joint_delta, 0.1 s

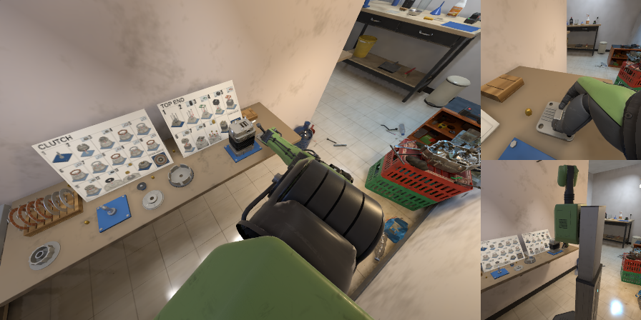R joints 6 44 51 -36 117, 445 -673 21, 57 -10 -82, -19 -98 0, 13, tips 17 27 124, 15 67 124, 6 43 71, -10 40 63. Torso joints 768. Base. Head -49 54. Camera 98 -54 733, 38 -44 -81, -75 -66 0

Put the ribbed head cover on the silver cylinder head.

R502500495502498487t499509498i501492499m500500498r500501498 B500500500 E500500
